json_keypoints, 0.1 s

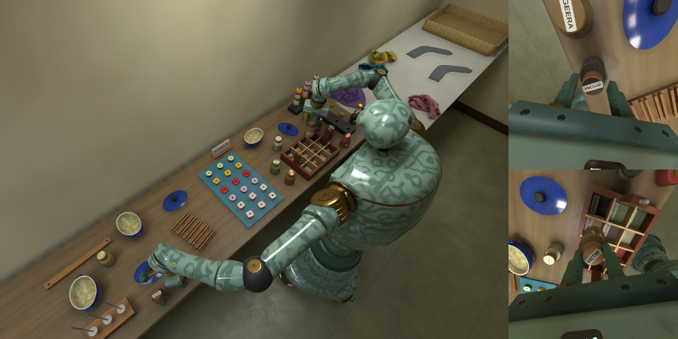R 432 -151 1047, 1 0 -100, -86 -52 -1, 32. L 303 717 938, -1 0 -100, 87 -49 -2, 48. Base. Camera -43 697 1958, 41 -41 -82, -68 -73 2
{"right": {"points": [431.3, -151.4, 1166.8, 454.3, -137.8, 1047.0, 409.8, -164.7, 1046.7]}, "left": {"points": [305.1, 716.9, 1058.4, 333.0, 700.5, 937.9, 273.7, 734.3, 938.9]}, "base": [0.0, 0.0, 0.000]}

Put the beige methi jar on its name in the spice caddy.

{"right": {"points": [431.9, -152.2, 1149.7, 450.7, -141.1, 1029.9, 414.6, -162.9, 1029.6]}, "left": {"points": [305.0, 716.9, 1058.4, 332.9, 700.5, 937.9, 273.6, 734.3, 938.9]}}
